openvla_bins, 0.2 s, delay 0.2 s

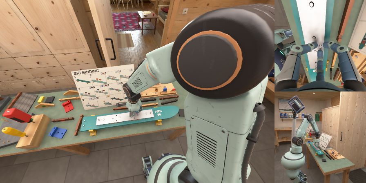R -21 139 647, 0 63 78, 36 -73 58, 19, tips 0 -17 147, 15 8 147, -15 9 147. Base. Head -9 52. Camera 678, 0 -62 -78

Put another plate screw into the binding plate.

131 119 125 128 126 125 34 128 128 128 128 128 128 128 128 128 128 128 128 128 128
